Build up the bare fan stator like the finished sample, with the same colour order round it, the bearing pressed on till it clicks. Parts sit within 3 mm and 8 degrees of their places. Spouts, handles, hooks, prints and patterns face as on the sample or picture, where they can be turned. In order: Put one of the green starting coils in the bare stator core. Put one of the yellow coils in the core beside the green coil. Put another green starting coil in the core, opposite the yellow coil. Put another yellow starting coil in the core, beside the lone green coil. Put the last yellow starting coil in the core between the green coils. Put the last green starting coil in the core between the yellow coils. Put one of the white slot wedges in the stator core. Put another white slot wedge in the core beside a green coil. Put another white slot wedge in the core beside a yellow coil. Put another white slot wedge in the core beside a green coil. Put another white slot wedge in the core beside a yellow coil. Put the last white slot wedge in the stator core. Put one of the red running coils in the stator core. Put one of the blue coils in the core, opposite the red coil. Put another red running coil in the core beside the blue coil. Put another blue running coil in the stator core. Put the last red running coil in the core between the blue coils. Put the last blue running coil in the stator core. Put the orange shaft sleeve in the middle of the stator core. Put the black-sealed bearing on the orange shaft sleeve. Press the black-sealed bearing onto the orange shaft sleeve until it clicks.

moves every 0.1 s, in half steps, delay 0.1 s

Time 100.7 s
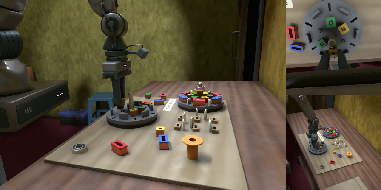C515 R481547405499600500469500405020e436414409

R500512500
R500510500
hold
hold
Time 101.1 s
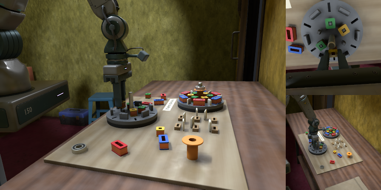C515 R482550405500600500469500405020e437415409

hold
R500504500
R500508500
R500514500
R500516500
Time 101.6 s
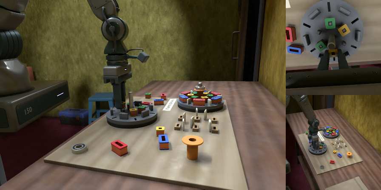C515 R482551405500600500469500405020e439416409

R500516500
R500512500
hold
hold
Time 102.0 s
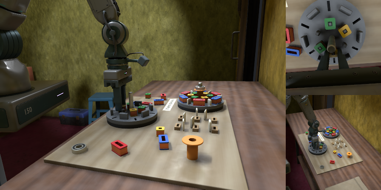C515 R482553405500600500469500405020e440417409

R500500500
hold
hold
hold
R500500500500500500510
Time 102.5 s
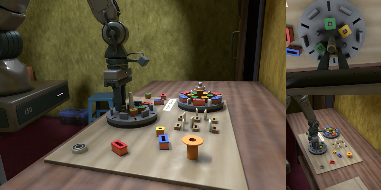C515 R482553405500600500469500405020e440417409

R500500500500500500504
hold
hold
R500498500
R500490500
